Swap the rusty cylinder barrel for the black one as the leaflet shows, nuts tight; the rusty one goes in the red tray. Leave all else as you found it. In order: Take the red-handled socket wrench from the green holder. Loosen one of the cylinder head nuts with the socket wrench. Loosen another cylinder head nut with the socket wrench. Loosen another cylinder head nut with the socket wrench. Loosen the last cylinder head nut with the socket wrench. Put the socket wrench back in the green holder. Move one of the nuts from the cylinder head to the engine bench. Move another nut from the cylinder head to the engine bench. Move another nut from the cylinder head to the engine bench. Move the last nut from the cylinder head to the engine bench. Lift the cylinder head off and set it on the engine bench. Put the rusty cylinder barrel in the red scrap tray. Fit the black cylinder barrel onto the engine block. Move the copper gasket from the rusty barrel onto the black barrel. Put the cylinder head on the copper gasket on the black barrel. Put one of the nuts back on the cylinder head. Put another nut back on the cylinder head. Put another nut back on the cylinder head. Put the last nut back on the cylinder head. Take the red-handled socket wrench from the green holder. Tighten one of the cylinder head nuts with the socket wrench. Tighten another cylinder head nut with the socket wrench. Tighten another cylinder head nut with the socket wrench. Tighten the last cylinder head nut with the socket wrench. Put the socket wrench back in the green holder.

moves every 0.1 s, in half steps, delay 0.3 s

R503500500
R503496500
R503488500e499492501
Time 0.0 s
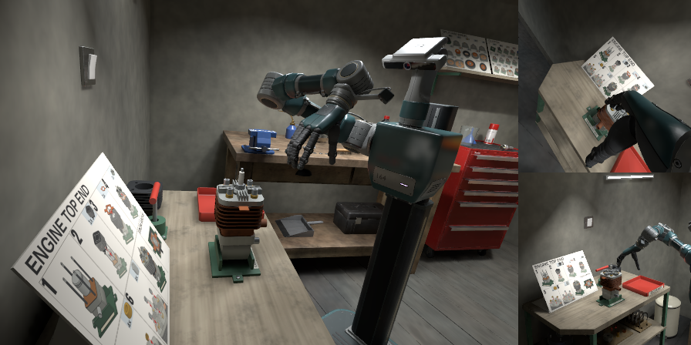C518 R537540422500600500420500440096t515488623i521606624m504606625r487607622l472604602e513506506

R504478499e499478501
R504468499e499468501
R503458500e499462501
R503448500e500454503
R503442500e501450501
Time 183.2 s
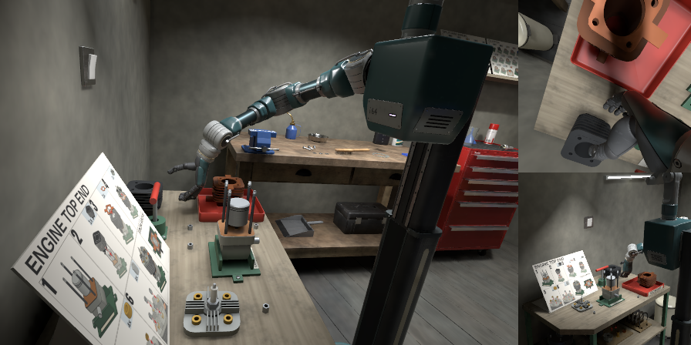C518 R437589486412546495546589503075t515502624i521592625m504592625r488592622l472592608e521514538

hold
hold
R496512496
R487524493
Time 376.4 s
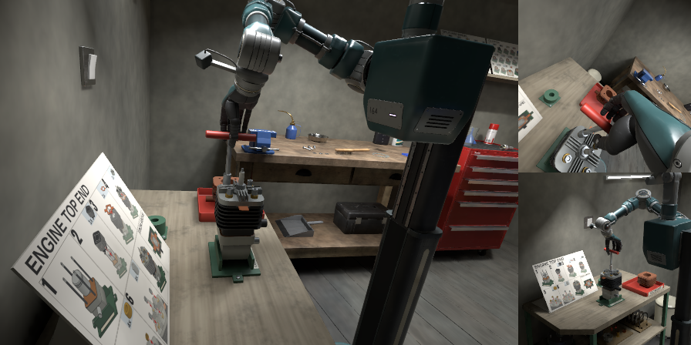C518 R484534428500600500468500595037t515520624i521573625m504573625r488573621l473576609e496454478

Rt500504500i500496500m500495500r500495500l500495500
Rt500504500i500496500m500495500r500495500l500495500
Rt500504500i500496500m500495500r500495500l500495500
Rt500504500i500496500m500495500r500495500l500495500
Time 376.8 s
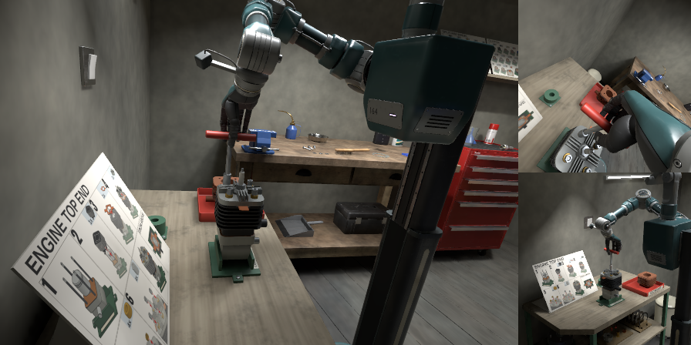C518 R484534428500600500468500595026t515526624i521568625m504567625r488567621l473569609e496454478

Rt500504500i500496500m500495500r500495500l500495500
Rt500504500i500496500m500495500r500495500l500495500
Rt500504500i500496500m500495500r500495500l500495500
Rt500504500i500496500m500495500r500495500l500495500
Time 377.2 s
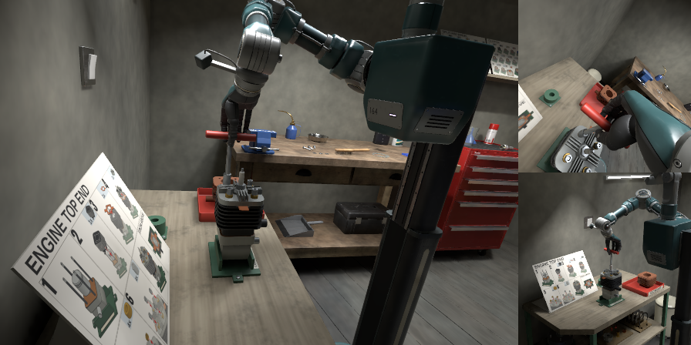C518 R484534428500600500468500595016t515531624i521563625m504560625r488561621l473563609e496454478

Rt500505500i500496500m500495500r500495500l500495500
Rt500505500i500496500m500495500r500495500l500495500
Rt499500500i500495500m500499500
Rt500507498i500498499m501498499r500497500l500497500
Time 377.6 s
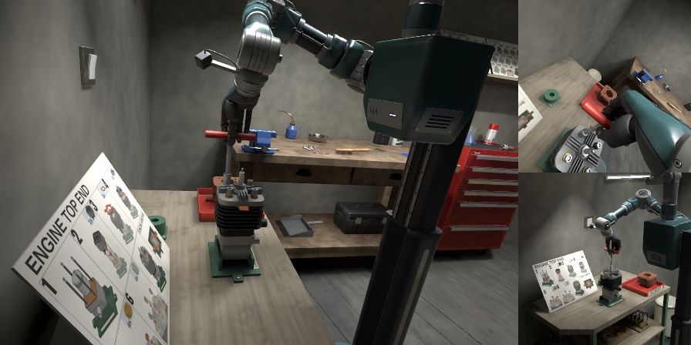C518 R484534428500600500468500595007t515535625i521558625m504555626r488555622l472556609e496454478

Rt502521492i499492496m501495497
Rt503533485i499487494m501492496
Rt504536482i499483492m501491495l501497499
Rt503534483
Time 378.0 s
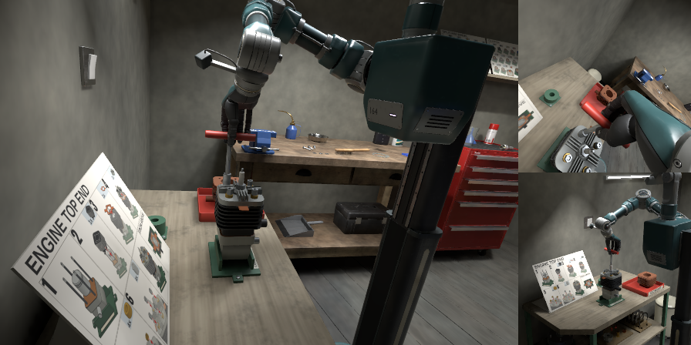C518 R484534428500600500468500595005t516534625i521556625m504553626r487551622l472553609e496454478

Rt502533484i497482492r500498499
Rm500494497l501497499
Rr500499500l502497499
Rt501530484i501477490l500499500
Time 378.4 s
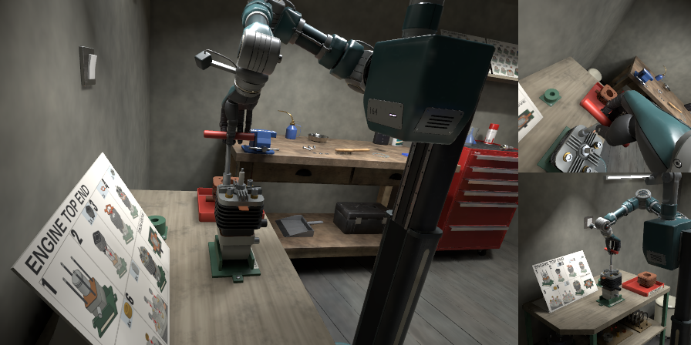C518 R484534428501600500468501595000t518538624i524556625m505550624r487551622l472553609e496454478

Rt500530484m500496498
R503498500501508501500
R503498500501530501500e500502489
R503498503500556500500t499530485i497479491l501499499
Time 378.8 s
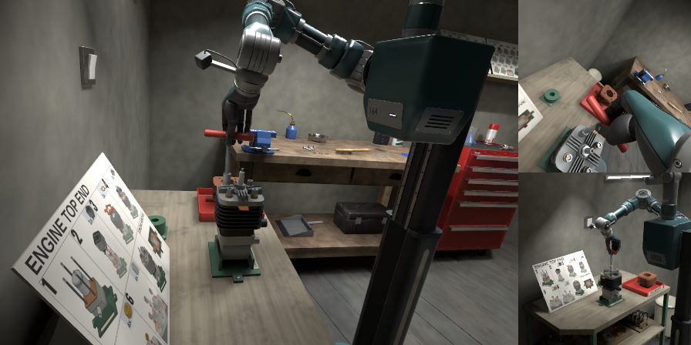C518 R484534428500600500468500595000t519540624i520559626m505549624r487550622l473550609e496454479

R503498503500578500500
R503498503503592500500t498531484l503497499
R503498503503598500500i493485493m500498499l503495498
R504498504503600500500e494516508
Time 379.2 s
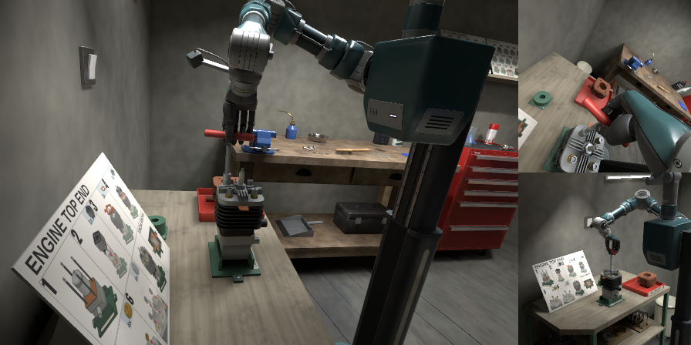C518 R484534428500600499494501600000t518538624i526556625m505549624r487550622l472553610e496454477

R506498506503600500500m500499499r501496498l504493497
R506498503503600500500
R506498503501600499500t502533484r501495497l506493497
R506498503501602499500
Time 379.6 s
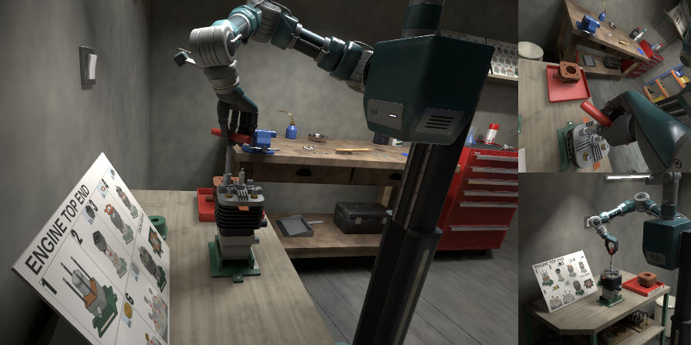C518 R484534428500600499559501581000t515538624i523555625m505549624r487550622l472555610e495459478

R508498503500602497500m500498500r501494497l506493497e504504560
R508498503500602497500e510498568
R507498502500604497500t505534483i497488494m500499500l506491496e515494574
R507500502500600497500
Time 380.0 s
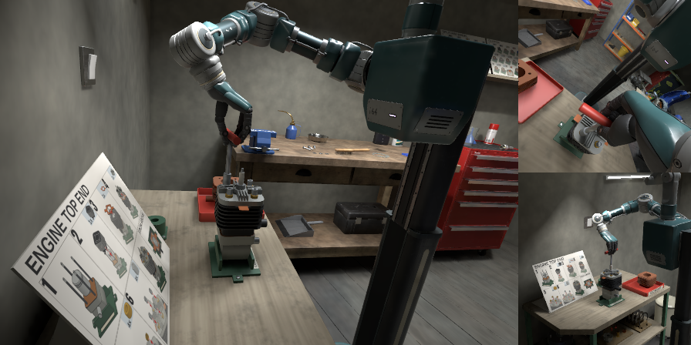C518 R485534428499600499599501517000t514537624i523553624m504549624r487552622l473560611e495460489

R506500503500586497500i498491496m500501500r502490495l504489496
R504498502499564496500t507536483l502490496
R504498502499536496500i499492497m500501501l500495498
Rt512537483i499495498m501497499l500500499
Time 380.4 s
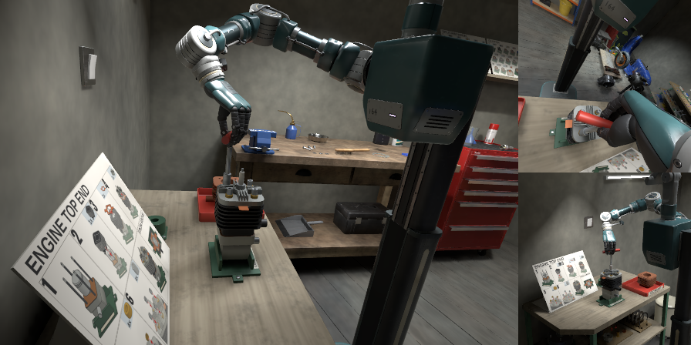C518 R485534428498600500589502455001t511535624i521551623m504549624r487556624l475568611e498458503

R500498500499510499500t514536483i499497499l499493499
Rt515536483r502485493
Rm500494497l498492499
R501498499499502499500t516531487i500499499m500496498r501488495l498500500
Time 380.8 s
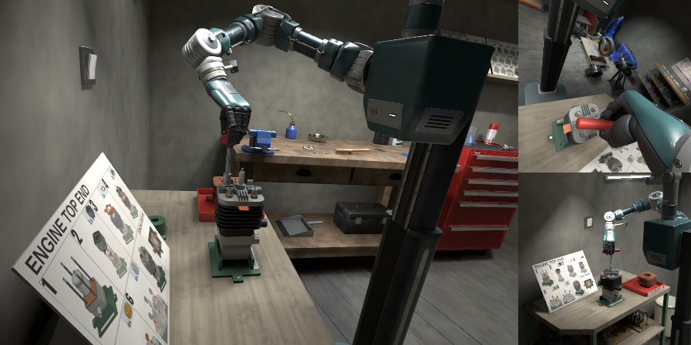C518 R485534428499600501583501444001t508535624i520550623m504553626r487559624l475574609e499458506

R501498499499488499500t516526490i500502500m500497499r500490495l497499500
R500498500499468499500t516522493i500503501m500499500l497499500
R501498499499442499500t514520493i500501501m500497499r501490496l498499500
R503498497499430499500t510517494i500499500r501492496l500499500
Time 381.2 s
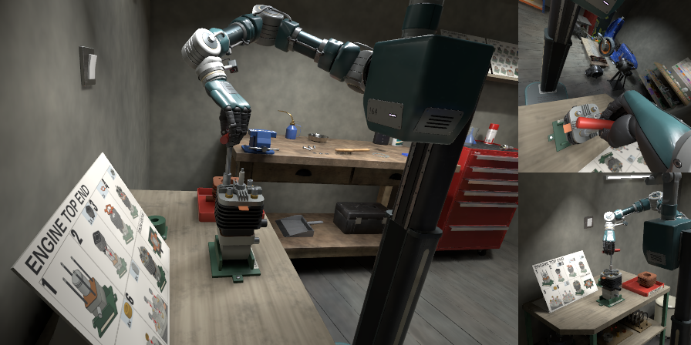C518 R485534428499600501585501448002t510536624i520552623m504554626r487559624l474575609e498458505

R503496497499440499500t504513496i500496499r502491496l500499500
R503496497499460499500t499510497i500495498m501496498
R504496499500482500500t497508497r501496498
Rt496508497r500498499
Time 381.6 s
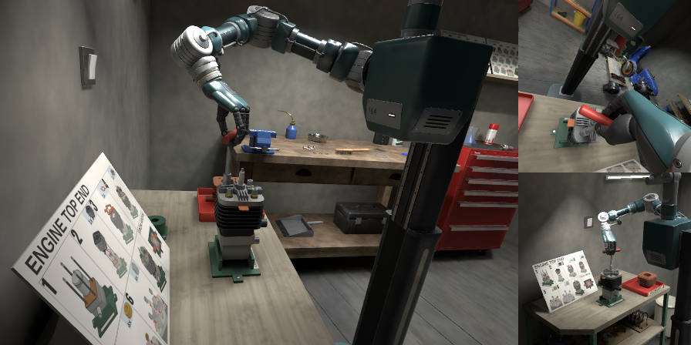C518 R485534428500600500599500485000t522540623i521556625m503554626r487554621l473574609e496460497

Rt495504499i500497499r500499499
R501496499499500501500t494504499
hold
Rt494504498r500499500
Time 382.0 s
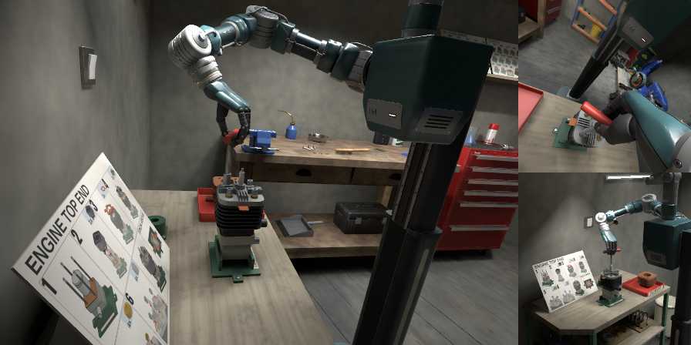C518 R485534429501600500600499497000t522540624i521556625m504554626r488552620l472573609e495461493

R503498497
Rt493505498i499498499
R503498494
R502498493
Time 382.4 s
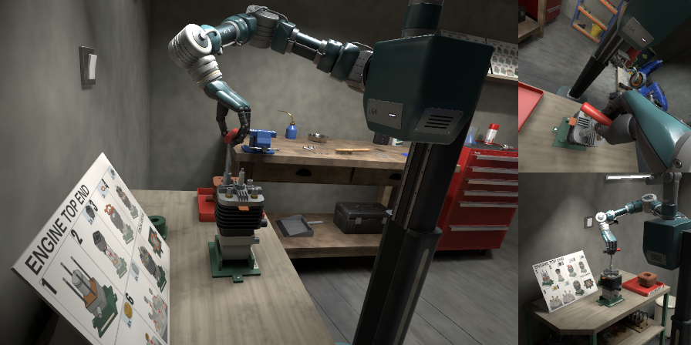C518 R485534428500600500600500497001t520539624i521556625m504554626r488553621l472573609e495461493

hold
hold
Rt493505498r500497498
hold
